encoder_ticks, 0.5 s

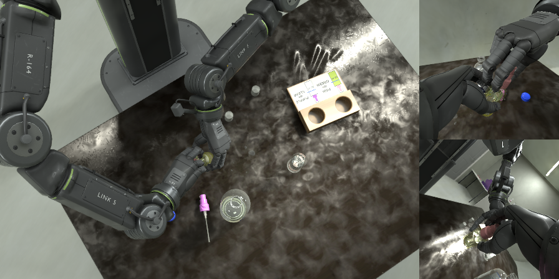R joints 83 41 -124 75 -10 66 46, 457 -147 176, -6 47 -88, -48 76 44, 37, tips 13 14 105, 20 64 105, 5 64 106, -8 34 56, -18 33 50. L joints 27 10 -67 100 -8 -66 98, 455 -121 143, 14 -55 -82, -98 -21 -3, 30, tips 12 -15 105, 20 -58 105, 5 -57 106, -9 -36 47, -18 -35 43. Torso joints 806. Base. Camera 662 -230 1287, -20 13 -97, 54 84 0
2997,2520,638,2897,1936,2802,2572,37,13,14,105,20,64,105,5,64,106,-8,34,56,-18,33,50,2357,2159,1285,3190,1957,1292,3164,30,12,-15,105,20,-58,105,5,-57,106,-9,-36,47,-18,-35,43,806,0,0,2048

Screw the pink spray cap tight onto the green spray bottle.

3003,2524,634,2908,1936,2790,2587,19,13,23,105,20,54,106,5,53,106,-8,34,56,-18,33,50,2357,2159,1282,3191,1953,1286,3162,15,15,-41,98,18,-45,101,5,-44,101,-9,-36,47,-18,-35,43,806,0,0,2048
